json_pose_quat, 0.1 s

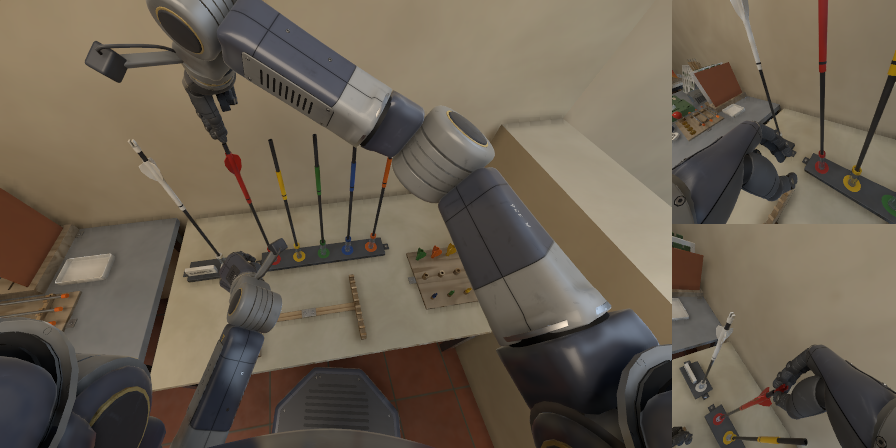R 506 233 516, 4 3 -100, 81 59 5, 1, tips 15 37 124, 24 53 126, 6 54 125, -10 43 56, -22 42 51. L 386 214 217, 45 -10 -89, -42 -90 -11, 22, tips 16 -28 125, 24 -66 125, 7 -65 126, -10 -40 66, -21 -39 60. Base. Camera 106 4 790, 59 2 -81, 4 -100 0
{"right": {"position": [0.506, 0.233, 0.516], "rotation": [0.011, 0.452, 0.892, 0.022], "gripper": 0.001, "thumb": [0.015, 0.037, 0.124], "index": [0.024, 0.053, 0.126], "middle": [0.006, 0.054, 0.125], "ring": [-0.010, 0.043, 0.056], "little": [-0.022, 0.042, 0.051]}, "left": {"position": [0.386, 0.214, 0.217], "rotation": [0.003, -0.945, 0.225, -0.239], "gripper": 0.022, "thumb": [0.016, -0.028, 0.125], "index": [0.024, -0.066, 0.125], "middle": [0.007, -0.065, 0.126], "ring": [-0.010, -0.040, 0.066], "little": [-0.021, -0.039, 0.060]}, "base": [0.000, 0.000, 0.000]}

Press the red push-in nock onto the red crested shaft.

{"right": {"position": [0.506, 0.233, 0.515], "rotation": [0.009, 0.452, 0.892, 0.023], "gripper": 0.000, "thumb": [0.016, 0.047, 0.121], "index": [0.022, 0.046, 0.124], "middle": [0.006, 0.049, 0.123], "ring": [-0.010, 0.042, 0.056], "little": [-0.021, 0.041, 0.051]}, "left": {"rotation": [0.004, -0.945, 0.225, -0.239], "gripper": 0.023, "middle": [0.006, -0.066, 0.126], "little": [-0.021, -0.039, 0.059]}}
